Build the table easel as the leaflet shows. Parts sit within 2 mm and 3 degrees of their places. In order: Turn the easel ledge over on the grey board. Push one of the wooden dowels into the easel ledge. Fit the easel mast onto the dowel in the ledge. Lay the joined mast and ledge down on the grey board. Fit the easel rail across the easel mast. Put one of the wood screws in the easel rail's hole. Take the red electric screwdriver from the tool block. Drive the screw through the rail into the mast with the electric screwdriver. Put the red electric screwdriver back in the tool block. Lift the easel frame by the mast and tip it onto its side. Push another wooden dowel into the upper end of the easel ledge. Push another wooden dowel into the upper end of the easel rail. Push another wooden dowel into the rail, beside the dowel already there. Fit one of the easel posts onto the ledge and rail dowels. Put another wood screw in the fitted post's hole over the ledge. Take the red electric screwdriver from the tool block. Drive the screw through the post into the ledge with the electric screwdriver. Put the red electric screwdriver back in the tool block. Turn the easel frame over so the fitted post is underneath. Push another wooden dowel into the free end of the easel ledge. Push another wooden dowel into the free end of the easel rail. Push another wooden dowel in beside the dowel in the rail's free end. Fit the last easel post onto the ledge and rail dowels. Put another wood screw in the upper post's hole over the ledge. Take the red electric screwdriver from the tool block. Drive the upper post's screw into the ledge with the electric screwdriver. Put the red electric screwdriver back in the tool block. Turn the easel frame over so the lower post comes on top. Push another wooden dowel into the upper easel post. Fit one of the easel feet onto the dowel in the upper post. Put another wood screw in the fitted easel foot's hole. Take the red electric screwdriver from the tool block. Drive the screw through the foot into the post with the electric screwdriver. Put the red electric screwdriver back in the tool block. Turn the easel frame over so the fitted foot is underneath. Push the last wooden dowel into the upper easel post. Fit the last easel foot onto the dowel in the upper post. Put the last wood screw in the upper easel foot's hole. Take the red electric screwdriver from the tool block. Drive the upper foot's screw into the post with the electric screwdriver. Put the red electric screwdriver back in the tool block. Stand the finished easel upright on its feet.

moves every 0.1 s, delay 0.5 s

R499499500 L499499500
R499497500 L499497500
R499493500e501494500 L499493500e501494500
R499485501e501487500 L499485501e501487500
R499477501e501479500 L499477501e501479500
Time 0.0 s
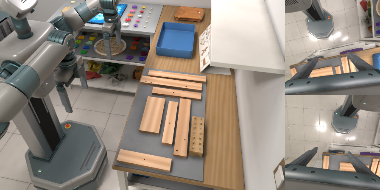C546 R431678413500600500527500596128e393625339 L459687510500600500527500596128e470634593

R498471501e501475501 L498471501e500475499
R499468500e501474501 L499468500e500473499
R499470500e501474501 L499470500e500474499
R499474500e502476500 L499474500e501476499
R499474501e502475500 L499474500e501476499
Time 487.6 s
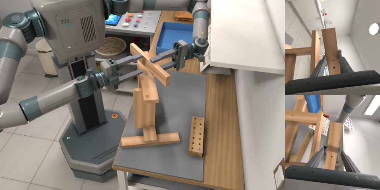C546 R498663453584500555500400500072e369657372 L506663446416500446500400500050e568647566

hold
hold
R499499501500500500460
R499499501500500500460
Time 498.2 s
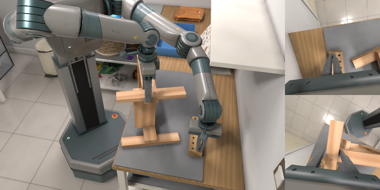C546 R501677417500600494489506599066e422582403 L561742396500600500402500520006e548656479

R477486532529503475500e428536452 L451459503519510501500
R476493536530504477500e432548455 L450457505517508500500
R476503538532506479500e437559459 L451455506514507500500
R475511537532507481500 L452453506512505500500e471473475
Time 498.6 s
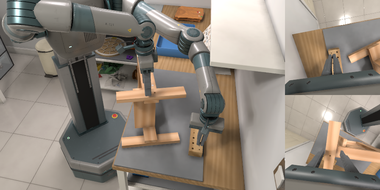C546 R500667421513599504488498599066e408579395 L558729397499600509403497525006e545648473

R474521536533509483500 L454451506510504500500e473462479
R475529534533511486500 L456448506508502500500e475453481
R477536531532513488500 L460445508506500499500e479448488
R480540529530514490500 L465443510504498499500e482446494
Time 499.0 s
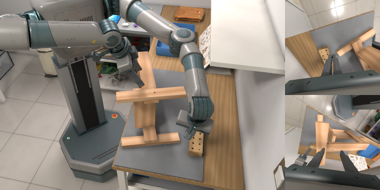C546 R493662431541585534486469594066e384591380 L542715397500595530407489535006e534641461

R484540525527515492500 L472441513501496499500e488441503
R488540522525515493500 L479440516498494499500e497443512
R491542520523516494500 L487439520494491499500
R493546519523518495500e495573504 L493440523491489498500
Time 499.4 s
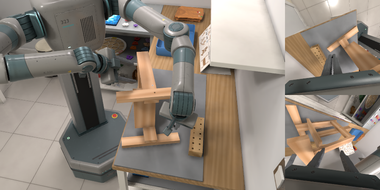C546 R484670443560557556487438577066e367615371 L526698398502591541408486538006e528626456

R496548517523520495500e498580509 L498446525488487498500
R498550515523522496500e496590516 L501453526486485498500
R502548513522524496500 L501464525484484498500
R507547511520525496500 L499473524484484498500
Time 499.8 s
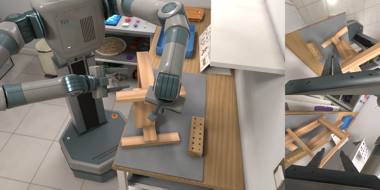C546 R478684450575532559492417555066e361635369 L516678402503591541406488533006e527605460

R515540508519526496500 L494484523484485499500
R522533505517526496500 L490492521484485499500e525491542
R527520504512520498500 L486501517484485499500e522496536
R529510504507512499500 L484507513485487499500e518500528
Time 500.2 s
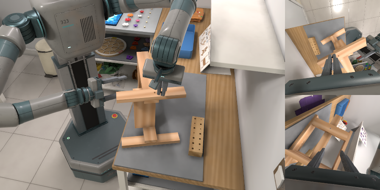C546 R477701455588513545498405531066e360664374 L515660410501596528402495520006e537590477

R522501502 L486515507488490500500e513503517
L491519503492494500500
L495515500
hold
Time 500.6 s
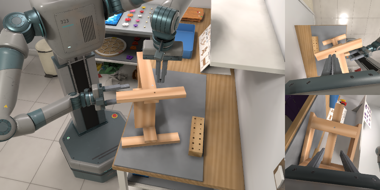C546 R482714458598501518499400509066e365691386 L513655417500600508400500502006e545584492

hold
hold
hold
hold
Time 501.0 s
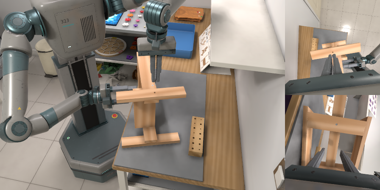C546 R489716459599500511499400506066e370694388 L509660420500600495400500490006e549585497

hold
L499500501500499500500
hold
R501499501500500500506
R503500501
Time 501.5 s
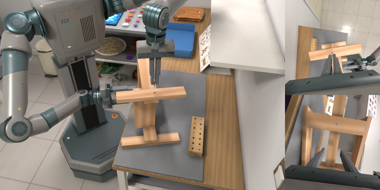C546 R489716459599500511499400506066e370694388 L509661419501600494401500490006e549585497

R505500502
R506500502 L500499501
R509499502
R513499502
R519499503
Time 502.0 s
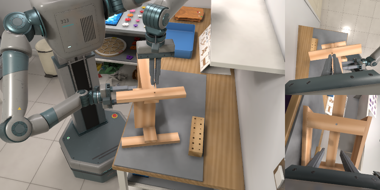C546 R490716459599500511499400505072e371694388 L509662419501600494401500489006e549585497

R526500504
R528499504
R527499503e528498503
R519499503
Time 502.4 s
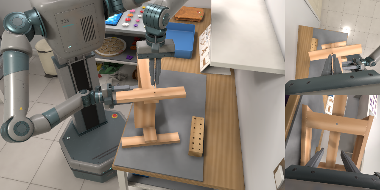C546 R492716459599500511499400505072e374694389 L509662419501600494401500489006e549586497

hold
hold
hold
hold
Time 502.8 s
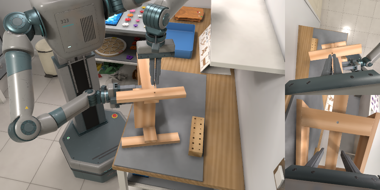C546 R501716460599500511499400505072e382695390 L509662419501600494401500489006e549586497

R499500501499500500460
R500500500499500500460 L499499501
R500499500500500500460
R499500500500500500490
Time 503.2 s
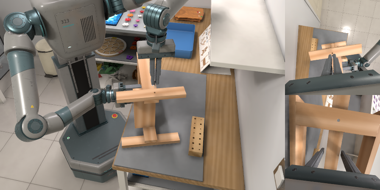C546 R505716461599500511499400505072e385695390 L509662419500600494401500489006e549586497

R499500500500500500490
R499500500500500500490
hold
hold
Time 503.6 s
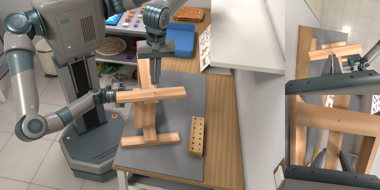C546 R505716461599500511499400506049e385695390 L509661419501600494401500489006e549586497

L500505500
L500512500500500501500
L500515500
L500514500
L500512500499499500500
L500512500
L499512500
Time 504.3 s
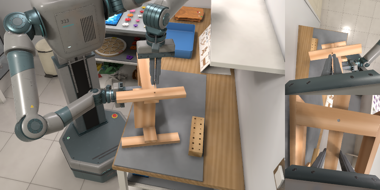C546 R505716461599500511499400506050e385695390 L509662419501600494401500489006e549587497

L499512500
L499512500
L499511500
L499508500
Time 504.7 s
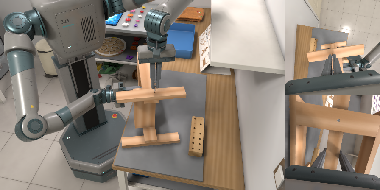C546 R505716461599500511499400506050e385695390 L509668419500600494401499488006e551589497

hold
hold
L500502501500500500540
L500501501501500500540
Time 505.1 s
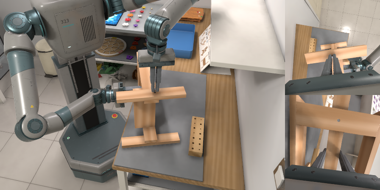C546 R505716461599500511499400506050e385695390 L509672419500600494401499488006e551592496

L500499501500500500540
L499495501500500500520
L498487502
L498479502e496489503
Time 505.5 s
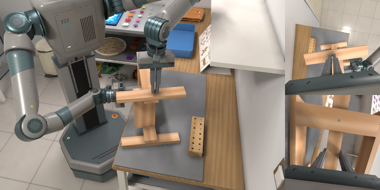C546 R505716461599500511499400506050e385695390 L509673419500600493401499488009e551592496

L499474501
L499474500
L499482500
hold
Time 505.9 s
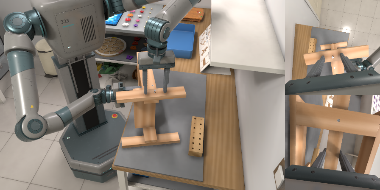C546 R505716461599500511499400506050e385695390 L509673419500600494401499488066e551592496

hold
hold
hold
hold
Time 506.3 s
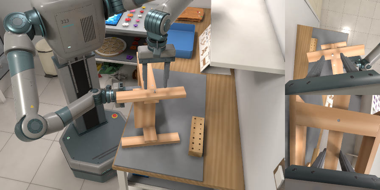C546 R505716461599500511499400506050e385695390 L509665419500600494401499488066e550587498

L499500501
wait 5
R499500498 B499500501
R499500496500501500500 B498501502
R498500493 B496502504
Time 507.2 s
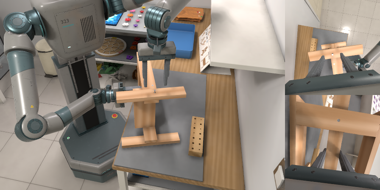C546 R505716461599500511499400506050e385695390 L509664419500600494401499488066e550587498

R497500490500501500500 B495503505
R497500488500502500500 L500499502 B494504506
R496500486 B493504507
R496500484500502500500 B491505508
R496500481500502500500 B490505510
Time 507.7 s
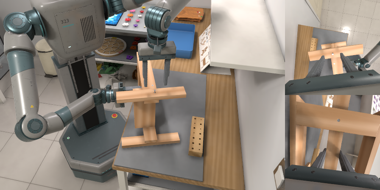C546 R505716461599500511499400506050e385694391 L510664420500600494401499488066e550587499

R495500480500503500500 B489506511
R495500478500503500500 B488506512
R495500477500503500500 B487507512
R495500476500503500500 B487507513
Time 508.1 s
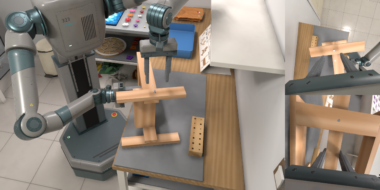C546 R505716461599500511499400506050e384693392 L512664426500600494401499486066e550587506

R494500474500503501500e486490492 B486507514
R494500473500503501500e486489492 B485507514
R494500472500503501500e485489492 B485508514
R493500472500504500500e484491493 B485508514
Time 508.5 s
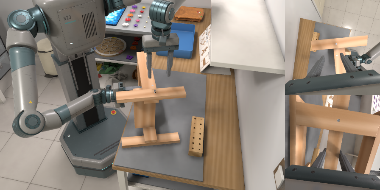C546 R505716461599500512499400506050e382691394 L514664435500600494402499482066e550587516

R493500471500504500500e483492493 B485508515
R493500471500504500500 B484508515
R493500471500504500500 B484508515
R493500471500504500500 B485508515
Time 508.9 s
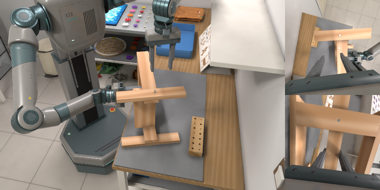C546 R505716461599500512499400506050e381688397 L517664446500600494402499478066e549587529

R493500472500504500500 B486508515
R493500472500504500500 B486508514
R494500473 B486507513
R495500474500503501500 B487507512
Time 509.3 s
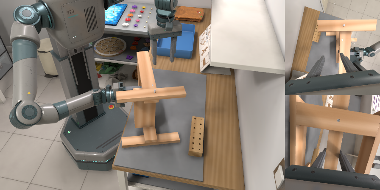C546 R505716461599500512499400506050e379685401 L519664458500600494403499474066e548587542

R495500476500503501500e490492496 B488506512
R495500477500503500500e491492496 B488506511
R496500479500503500500 B489505510
R496500481 B490505509
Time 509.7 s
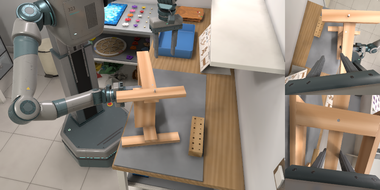C546 R505716462599500512499400506050e377682405 L521664470501600494405499470066e547587555

R496500484500503501500 B492505508
R496500486 B493504507
R497500489 B495503506
R498500491500502500500 B496502505
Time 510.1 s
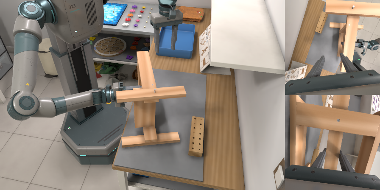C546 R505716462599500512499400506050e376680408 L522664479501600494406499467066e545587565

R498500493 B497502503
hold
hold
hold
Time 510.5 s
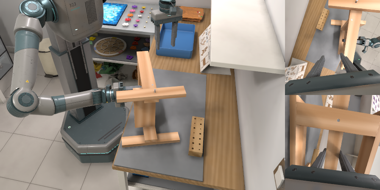C546 R505716462599500512499400506050e375678410 L523664485501600494406499465066e544587571

hold
hold
hold
R499499501500500500500 L506504515496494503500
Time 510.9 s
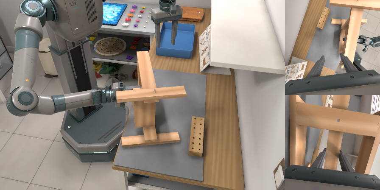C546 R505716462599500512499400506050e375678410 L523664487501600494406499465066e544587573

L514510531492487506500
L521516546488479509500
R500499501 L523519553486475511500
L523521554485473513500
L523521554485472515500e505542596
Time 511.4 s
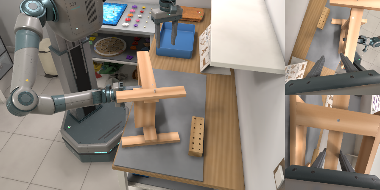C546 R505716462599500512499400506050e375678410 L523664487501600494407499465066e544587574

L524521553486471516500
L524521553487470517500
L525521554489470517500
L526520554490470517500
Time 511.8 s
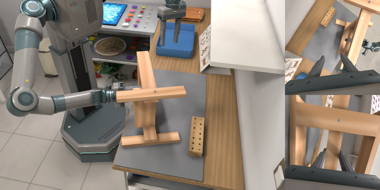C546 R505716462599500512499400506050e375678410 L530669502494598479419483444066e551598603

L527518555490470517500
L527518555491470518500
L528517555491469518500
L529516555493469518500
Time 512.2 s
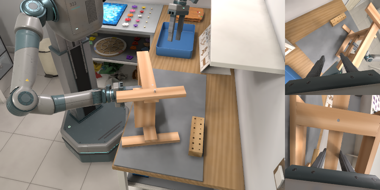C546 R505716462599500512499400506050e375678410 L539677520487590459448459426066e547614637

L531514555493469518500
L531513556494469518500e456532541
L532512557494469518500e457530536
L532512557495469518500
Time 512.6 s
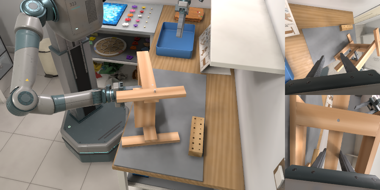C546 R505716462599500512499400506050e375678410 L548684539487581443487442420066e534630663

L533511558496469518500
L533510558496468517500
L534508558497468517500e468514519
L534508559497468516500e472512515
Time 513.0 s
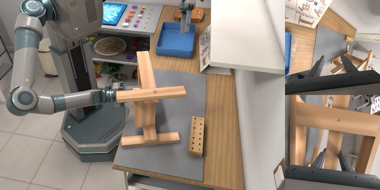C546 R505716462599500512500400506050e375678410 L559689559493573432530437428066e517641679

L535507559497469516500e477508512
L535506560497469515500e479503511
L535505561498469515500e482502509
L535504561498469514500e486499507
